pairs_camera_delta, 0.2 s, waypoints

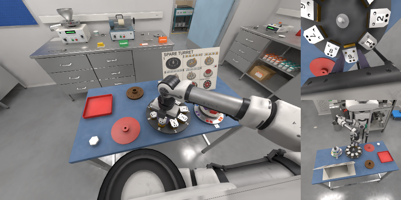R 65 101 523, -1 66 75, 88 36 -31, 38. Base. Head -9 49. Camera 549, 0 -66 -75

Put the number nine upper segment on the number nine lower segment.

position x=-1 y=+3 z=+4 grip=-10 | base forward=+0 left=+0 turn_left=+0.0 | head pan=+0.2 tilt=+0.0
